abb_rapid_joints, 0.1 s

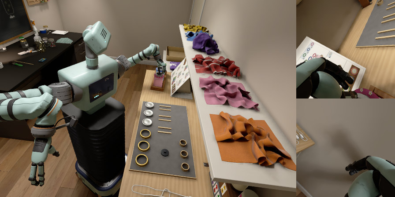R joints 113 117 -84 127 -145 125 -136, 357 -460 322, 0 0 -100, 50 -87 0, 81, tips 13 -10 103, 18 89 104, 3 90 105. L joints -36 43 77 116 124 -113 13, 154 590 178, 1 0 -100, -100 -3 -1, 13, tips 13 -27 104, 20 -53 106, 5 -52 106. Torso joints 254. Base. Camera 759 -533 852, -42 67 -61, 81 58 7
T_ROB_R: MoveAbsJ [112.5,116.7,-84.3,127.3,-145.4,125.3,-135.7], vmax, fine, tool0;
T_ROB_R: g_MoveTo 80.6;
T_ROB_R: Set_thumb [12.6,-10.3,103.3];
T_ROB_R: Set_index [17.8,89.0,104.3];
T_ROB_R: Set_middle [3.4,89.6,105.3];
T_ROB_L: MoveAbsJ [-35.9,42.8,77.1,115.9,124.3,-112.7,13.0], vmax, fine, tool0;
T_ROB_L: g_MoveTo 13.0;
T_ROB_L: Set_thumb [12.7,-27.0,104.5];
T_ROB_L: Set_index [19.8,-52.7,105.9];
T_ROB_L: Set_middle [4.8,-52.4,105.7];
Set_torso [253.8];
Set_base [0.0,0.0,0.0];

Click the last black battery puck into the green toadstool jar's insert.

T_ROB_R: MoveAbsJ [112.6,116.7,-84.1,127.2,-145.5,125.5,-136.0], vmax, fine, tool0;
T_ROB_L: MoveAbsJ [-32.4,46.5,71.8,120.5,124.3,-111.3,16.7], vmax, fine, tool0;
T_ROB_L: g_MoveTo 12.8;
T_ROB_L: Set_thumb [12.9,-27.2,103.7];
T_ROB_L: Set_index [20.1,-51.6,105.8];
T_ROB_L: Set_middle [4.8,-52.5,105.7];
Set_torso [252.7];
Set_base [-0.1,0.0,0.0];
